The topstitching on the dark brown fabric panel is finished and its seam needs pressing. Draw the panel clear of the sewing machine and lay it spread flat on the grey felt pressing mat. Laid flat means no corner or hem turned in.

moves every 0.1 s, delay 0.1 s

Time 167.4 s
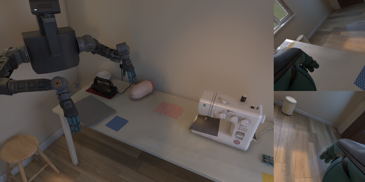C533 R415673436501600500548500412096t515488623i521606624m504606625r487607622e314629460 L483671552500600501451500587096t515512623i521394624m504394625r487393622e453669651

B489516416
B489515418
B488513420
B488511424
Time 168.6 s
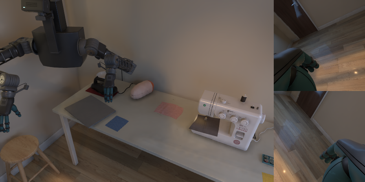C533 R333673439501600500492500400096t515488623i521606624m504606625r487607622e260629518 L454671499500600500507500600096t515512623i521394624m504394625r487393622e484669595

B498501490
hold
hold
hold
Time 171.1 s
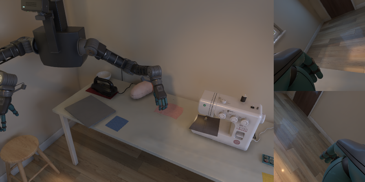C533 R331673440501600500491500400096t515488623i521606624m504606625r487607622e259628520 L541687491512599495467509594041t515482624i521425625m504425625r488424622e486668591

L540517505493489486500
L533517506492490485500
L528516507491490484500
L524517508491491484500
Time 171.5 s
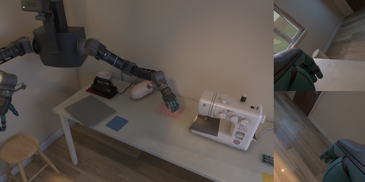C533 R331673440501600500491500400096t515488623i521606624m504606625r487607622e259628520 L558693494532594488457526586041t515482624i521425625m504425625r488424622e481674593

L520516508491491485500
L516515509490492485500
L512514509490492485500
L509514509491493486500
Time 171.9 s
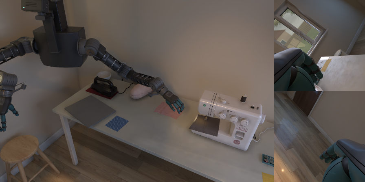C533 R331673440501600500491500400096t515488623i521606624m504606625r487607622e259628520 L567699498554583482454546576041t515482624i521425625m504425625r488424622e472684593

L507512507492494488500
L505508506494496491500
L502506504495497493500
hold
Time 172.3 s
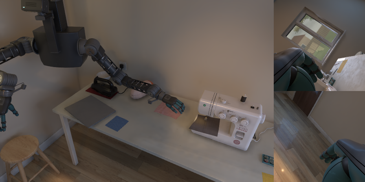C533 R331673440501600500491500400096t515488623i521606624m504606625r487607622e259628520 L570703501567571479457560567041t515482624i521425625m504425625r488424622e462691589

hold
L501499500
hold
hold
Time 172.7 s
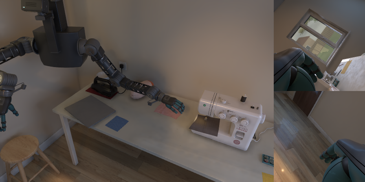C533 R331673440501600500491500400096t515488623i521606624m504606625r487607622e259628520 L571704501569569478458562566041t515482624i521425625m504425625r488424622e461692588

hold
R500502500 L500502500
R500507500e500507500 L500508500e501507500
R500515500e500516500 L500516500e501516500
R500523500e500522500 L500523500e500522500
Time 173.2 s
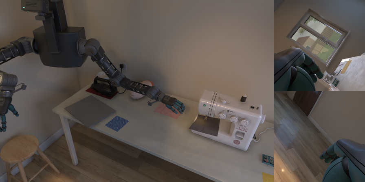C533 R331676440501600500491500400096t515488623i521606624m504606625r487607622e259632520 L571706501569569478458562566041t515482624i521425625m504425625r488424622e461695588

R500527500e500524500 L500526500e499523499
R500526500e500524500 L500526500e499522499
R500523500e500522500 L500522500e500521500
R500519500e500520500 L500519500e500521500
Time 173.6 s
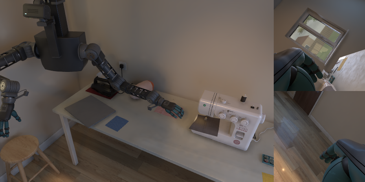C533 R331686440501600500491500400096t515488623i521606624m504606625r487607622e259641520 L571717501569569478458562566041t515482624i521425625m504425625r488424622e461704588

R500520500e500521500 L500520500e500521500
R500520500e500521500 L500520500e500521500
R500521500e500521500 L500521500e500521500
R500519500e500520500 L500520500e501521500
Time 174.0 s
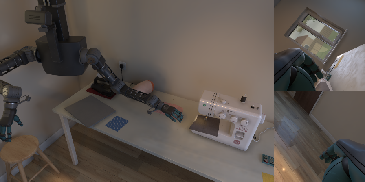C533 R331694440501600500491500400096t515488623i521606624m504606625r487607622e259648520 L571724501569569478458562566041t515482624i521425625m504425625r488424622e461711588

R500515500e500518500 L500515500e502520501
Re500510500 Le502512501
L500501500
hold
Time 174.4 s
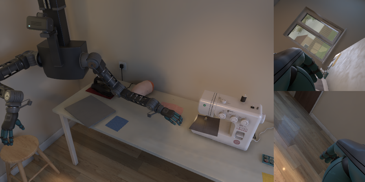C533 R331700440501600500491500400096t515488623i521606624m504606625r487607622e259655520 L571730501569569478458562566041t515482624i521425625m504425625r488424622e461718588

hold
hold
L509502499
L518503498
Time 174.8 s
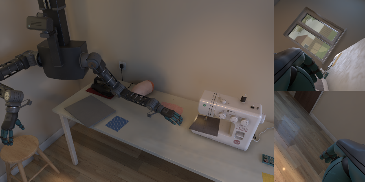C533 R331700440501600500491500400096t515488623i521606624m504606625r487607622e259655520 L571731501569569478458562566041t515482624i521425625m504425625r488424622e462718588

L526503497
L528503497
L529504498
L528504497
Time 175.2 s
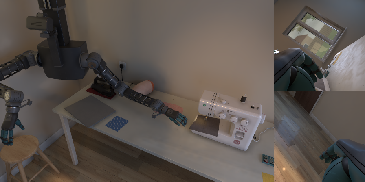C533 R331700440501600500491500400096t515488623i521606624m504606625r487607622e259655520 L582732500569569478458562566041t515482624i521425625m504425625r488424622e471711584

L525503496
L520501494
L515500493
L512499492
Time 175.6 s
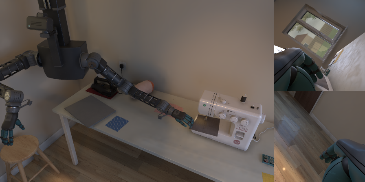C533 R331700440501600500491500400096t515488623i521606624m504606625r487607622e259655520 L591733498569569478458562566041t515482624i521425625m504425625r488424622e478705579

L509498491
L507497491
L505497491
L504496492
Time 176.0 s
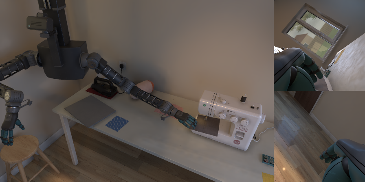C533 R331700440501600500491500400096t515488623i521606624m504606625r487607622e259655520 L595732494569569478458562566041t515482624i521425625m504425625r488424622e481701574

L504496492
L505496492
L506495492
L506496494
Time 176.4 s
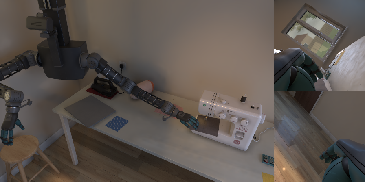C533 R331700440501600500491500400096t515488623i521606624m504606625r487607622e259655520 L597730491569569478458562566041t515482624i521425625m504425625r488424622e483698570

L504497497
L501499499
hold
hold
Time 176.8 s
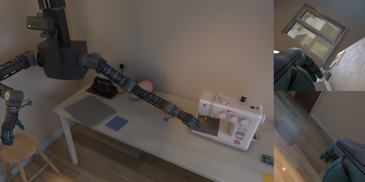C533 R331700440501600500491500400096t515488623i521606624m504606625r487607622e259655520 L598729490569569478458562566041t515482624i521425625m504425625r488424622e484696569

hold
Lt500496500i500504500m500505500r500505500
L501499501
L501499502t500496500i500504500m500505500r500505500
L501498502t500496500i500504500m500505500r500505500
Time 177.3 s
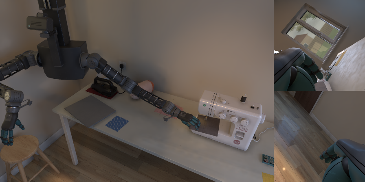C533 R331700440501600500491500400096t515488623i521606624m504606625r487607622e259655520 L598729490569569478458562566034t515479624i521429625m504429625r488428622e484696569

Li500504500m500505500r500505500
L501498501t499497500i500504500m500505500r500505500
Lt499497500i500504500m500505500r500505500
L501499502t500496500i500504500m500505500r500505500
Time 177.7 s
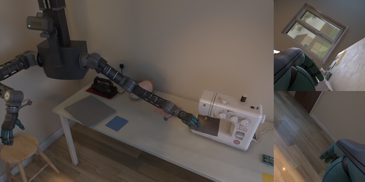C533 R331700440501600500491500400096t515488623i521606624m504606625r487607622e259655520 L599728490569569478458562566026t515475624i521433625m504435625r488434622e485696570

L501499502t500496500i500504500m500505500r500505500
Lt500496500i500504500m500505500r500505500
Lt500496500i500504500m500505500r500505500
L500499500t500496500i500504500m500505500r500505500
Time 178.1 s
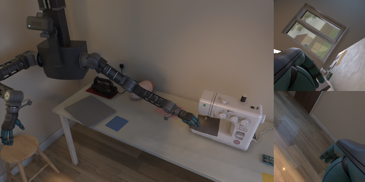C533 R331700440501600500491500400096t515488623i521606624m504606625r487607622e259655520 L599728491569569478458562566016t515471624i521438625m504441625r488440622e485695570

Lt500496500i500504500m500505500r500505500
Lt500496500i500505500m500505500r500505500
Lt500496500i500505500m500505500r500505500
Lt500496500i500505500m500505500r500505500
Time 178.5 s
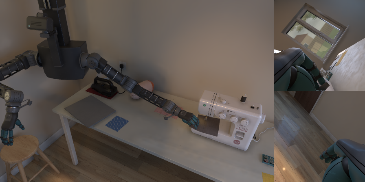C533 R331700440501600500491500400096t515488623i521606624m504606625r487607622e259655520 L599728491569569478458562566006t515466624i521443625m504447626r488446622e485695571

Lt500495500i500505500m500505500r500506500
Lt500495500i500505500m500504500
Lt500495500i500505499
Lt500495500i500505499
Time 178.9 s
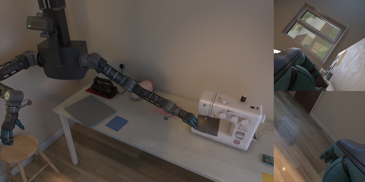C533 R331700440501600500491500400096t515488623i521606624m504606625r487607622e259655520 L599728491569569478458562566000t515462625i521448626m504452626r488452622e485695570

Lt500493500
Lt500494499i500502499
Lt502480492i499511495m501507496
Lt504466483i497520491m501512493
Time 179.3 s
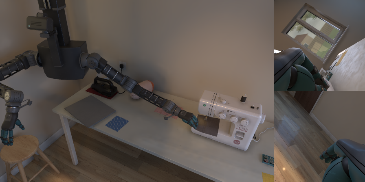C533 R331700440501600500491500400096t515488623i521606624m504606625r487607622e259655520 L599728491569569478458562566000t515461626i522449626m504451627r488453622e485695570

Lt506457474i496526486m501515491
Li496525487
L496498501
L489497503500499500500i496526486
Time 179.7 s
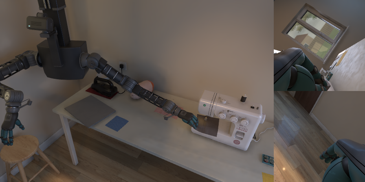C533 R331700440501600500491500400096t515488623i521606624m504606625r487607622e259655520 L599728491569569478458563566000t515458625i522449626m505452626r488453622e484696571

L484494505499498501500
L482492505499498501500
L481488505498498500500
L479484505497497500500
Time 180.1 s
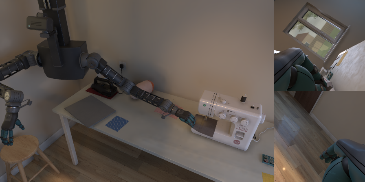C533 R331700440501600500491500400096t515488623i521606624m504606625r487607622e259655520 L592725493568570479456563564000t515458624i522449626m505452626r488453622e478705575

L477482506497497501500
L476480506497496501500
L476478506496496501500
L476476505496496501500
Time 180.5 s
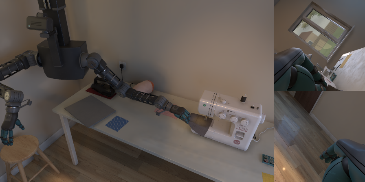C533 R331700440501600500491500400096t515488623i521606624m504606625r487607622e259655520 L583717495569570479452565559000t515458624i522449626m505452626r488453622e468714577

L477474505496497501500
L478472505497497501500
L479469505497496501500
L480466504497496501500
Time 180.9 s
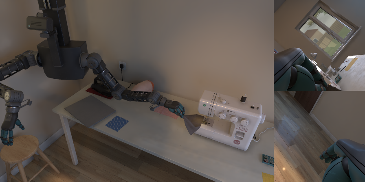C533 R331700440501600500491500400096t515488623i521606624m504606625r487607622e259655520 L573706498569569479448567553000t515458624i522449626m505452626r488453622e462718576

L481464503497497501500
L483462503497497500500
L484461504497497500500
L484461503497498500500
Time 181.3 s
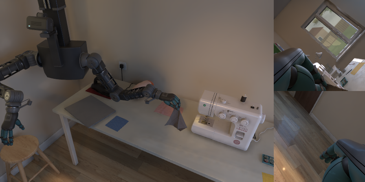C533 R331700440501600500491500400096t515488623i521606624m504606625r487607622e259655520 L565691499569569479445569547000t515458624i522449626m505452626r488453622e460719573

L484461503497498500500
L484462503497497501500
L486468503498497501500e506494491
L489475502498498500500
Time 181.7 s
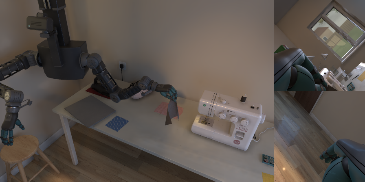C533 R331700440501600500491500400096t515488623i521606624m504606625r487607622e259655520 L558675500570569478443571542000t515458624i522449626m505452626r488453622e461717568

L494485501499499500500
hold
hold
hold
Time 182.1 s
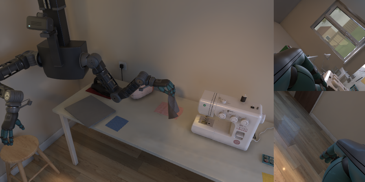C533 R331700440501600500491500400096t515488623i521606624m504606625r487607622e259655520 L556669501570568478443571540000t515458624i522449626m505452626r488453622e462716567

hold
hold
hold
hold
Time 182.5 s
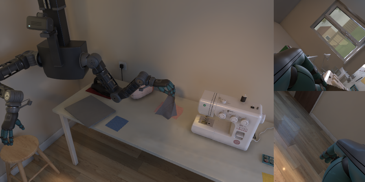C533 R331700440501600500491500400096t515488623i521606624m504606625r487607622e259655520 L556669501570568478443571540000t515458624i522449626m505452626r488453622e462716567

hold
hold
hold
hold
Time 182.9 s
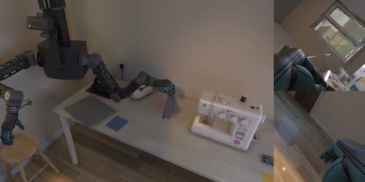C533 R331700440501600500491500400096t515488623i521606624m504606625r487607622e259655520 L556670501570568478443571540000t515458624i522449626m505452626r488453622e462716567

hold
hold
hold
hold
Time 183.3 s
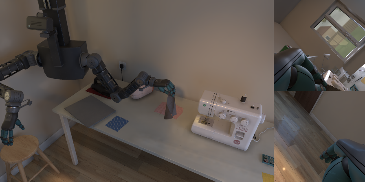C533 R331700440501600500491500400096t515488623i521606624m504606625r487607622e259655520 L556670501570568478443571540000t515458624i522449626m505452626r488453622e462716567

hold
hold
hold
hold
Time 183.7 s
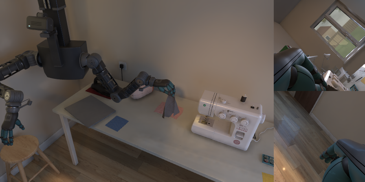C533 R331700440501600500491500400096t515488623i521606624m504606625r487607622e259655520 L556670501570568478443571540000t515458624i522449626m505452626r488453622e462716567

hold
hold
hold
hold
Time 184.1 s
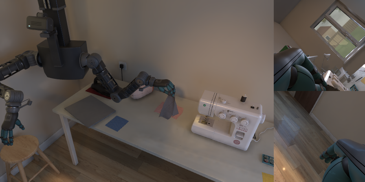C533 R331700440501600500491500400096t515488623i521606624m504606625r487607622e259655520 L556670501570568478443571540000t515458624i522449626m505452626r488453622e462716567

hold
hold
hold
hold
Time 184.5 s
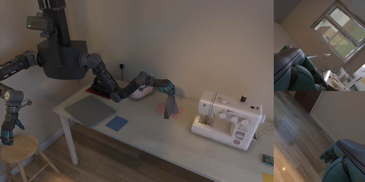C533 R331700440501600500491500400096t515488623i521606624m504606625r487607622e259655520 L556670501570568478443571540000t515458624i522449626m505452626r488453622e462716567

hold
hold
hold
hold
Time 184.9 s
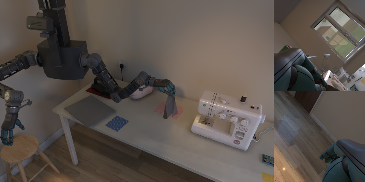C533 R331700440501600500491500400096t515488623i521606624m504606625r487607622e259655520 L556670501570568478443571540000t515458624i522449626m505452626r488453622e462716567

hold
hold
hold
hold
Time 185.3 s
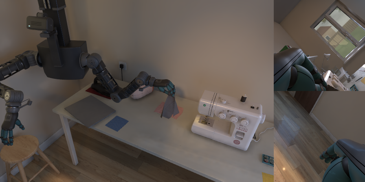C533 R331700440501600500491500400096t515488623i521606624m504606625r487607622e259655520 L556670501570568478443571540000t515458624i522449626m505452626r488453622e462716567

hold
R500500497500499498500t500510501i500490501m500489500r500489500 L493500494500501500500
R500500494500499496500t500512501i500488501m500488500r500488500 L486499487500503500500
R500501491500499494500t500512501i500486501m500488500r500489500 L476499479500504501500
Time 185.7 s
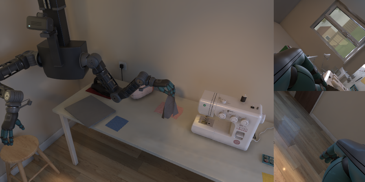C533 R331700439503600500491500400092t515493624i521600626m504601625r488601622e259655520 L554669499569568478443571541000t515458624i522449626m505452626r488453622e462716567

R501501488499498492500t500512500i500489500m500488500r500489500 L469499473499505501500
R501500486499498490500t500513500i500488500m500488500r500488500 L463499468499507501500
R500500485499498489500t500512500i500490500m500488500r500488500 L460499466499508501500
R501501486499498488500t500504500i500499500m500499500r500494500 L457498466499508501500
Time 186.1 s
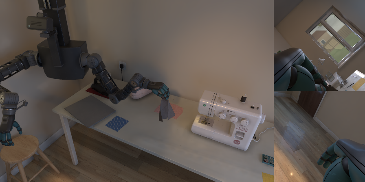C533 R332700434515599499494500400061t515508624i521584626m504586625r488586622e258658521 L541669487566569472446571545000t515458624i522449626m505452626r488453622e458718562

R501501486499498488500t501517498i500492499m500495499r500494500 L456498466499508501500e492502490
R501501487499499488500t500503500i500496500m500495500 L456499467499508501500
R501501488499499488500t500502500m500495500 L456499468500508501500
R501501489499499488500t500503500i500496500 L455498470500508501500
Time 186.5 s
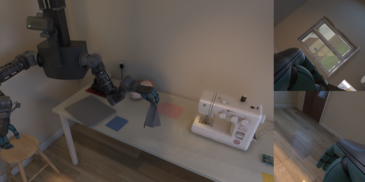C533 R333700429531595499496500400044t515519624i521578625m504579625r488579622e258662522 L523669472562569463450571550000t515458624i522449626m505452626r488453622e454719558

R501501488499500488500t500498500i500500499m500499500 L454498470499508501500
R501501489499500488500i500501500 L454499471499508502500
R501502491499500488500i500502500 L453499472499509502500
R501502492500500488500 L452499473499509501500
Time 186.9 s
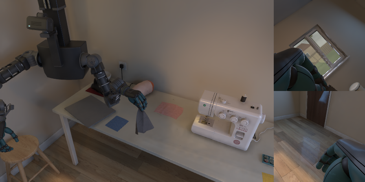C533 R334700424547588498497499400046t515517624i521577625m504578625r488579622e257666523 L503668460556570456455570555000t515458624i522449626m505452626r488453622e448719552

R502502493500501487500 L452499475499509501500e489499489
R502501493499501487500 L451499476499509501500
R501501494499501487500 L451498477499509501500
R501501495499502488500 L450498478499509501500
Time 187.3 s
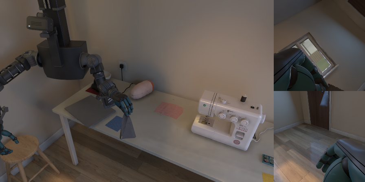C533 R335701421562578497496499400047t515516624i521578625m504578625r488579622e258671524 L483668449549570449461571559000t515458624i522449626m505452626r488453622e442719547

R501502496500502488500 L450499479499509501500
R502502498500503487500 L449499480500509501500
R502502499499503487500 L449498482500509502500
R502502499498503487500 L448498483499509502500e487497490
